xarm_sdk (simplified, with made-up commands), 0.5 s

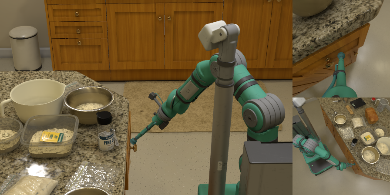R 499 454 23, 14 65 -75, 94 -33 -11, 40. Camera -1239 368 1262, 86 1 -50, 0 -100 -1
arm.set_servo_cartesian([499.1, 454.1, 22.9, -171.8, -40.7, 65.2])
arm.set_gripper_position(850)

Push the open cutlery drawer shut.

arm.set_servo_cartesian([499.8, 491.8, 24.4, -171.7, -41.1, 65.1])
